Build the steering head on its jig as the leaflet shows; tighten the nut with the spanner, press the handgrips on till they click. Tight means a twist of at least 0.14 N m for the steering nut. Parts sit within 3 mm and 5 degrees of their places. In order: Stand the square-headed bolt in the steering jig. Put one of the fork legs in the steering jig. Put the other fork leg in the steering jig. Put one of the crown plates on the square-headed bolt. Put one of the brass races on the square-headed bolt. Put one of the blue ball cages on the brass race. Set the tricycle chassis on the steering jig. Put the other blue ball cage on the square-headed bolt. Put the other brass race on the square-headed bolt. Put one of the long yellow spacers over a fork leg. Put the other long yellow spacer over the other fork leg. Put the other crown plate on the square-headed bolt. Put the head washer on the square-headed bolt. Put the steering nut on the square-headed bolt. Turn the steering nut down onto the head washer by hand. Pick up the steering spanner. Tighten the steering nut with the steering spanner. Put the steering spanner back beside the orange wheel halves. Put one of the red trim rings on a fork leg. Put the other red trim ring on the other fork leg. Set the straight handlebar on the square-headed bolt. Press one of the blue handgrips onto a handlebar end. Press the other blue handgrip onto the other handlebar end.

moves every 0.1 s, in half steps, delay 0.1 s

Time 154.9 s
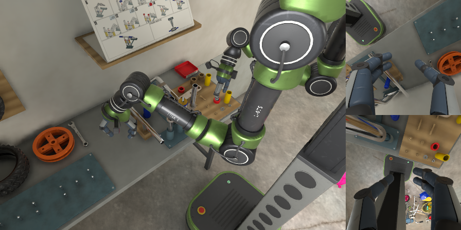C550 R557686437500600499550500587040t500471645i512528647m488528647e643651423 L459681378500600500400500493049t500534646i512468647m488468646e554652350

R577566597500526496500
R572568600502528498500
R566570602502528498500
R560568604502528500500
R552568601502528500500
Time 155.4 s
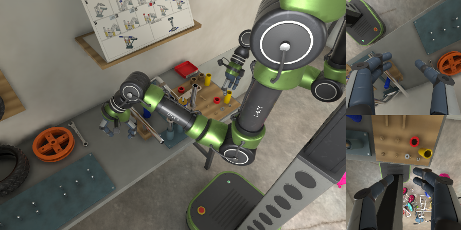C550 R572699457502600498565500576040t500471645i512528647m488528647e647650415 L459681378500600500400500493049t500534646i512468647m488468646e554652350

R543564597504528502500
R531554580504522502500
R523540559504516500500
R514522535
R507510516502504500500
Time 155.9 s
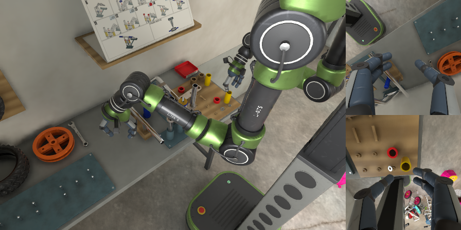C550 R579711474500600499577501564040t500471645i512528647m488528647e641650414 L459681378500600500400500493049t500534646i512468647m488468646e554652350

hold
hold
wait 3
R500500498
R498500498
hold
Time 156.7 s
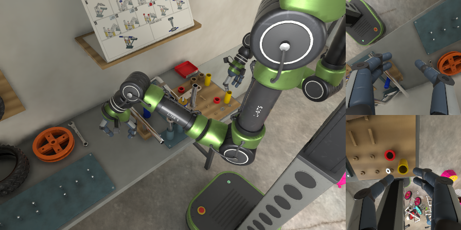C550 R580711475500600499577500563040t500471645i512528647m488528647e641650415 L459681378500600500400500493049t500534646i512468647m488468646e554652350

hold
hold
R502518500i500499500m500499500
R500536500502502500500t500504499i500496499m500497499
R500546500t500500501i500499500m500499500
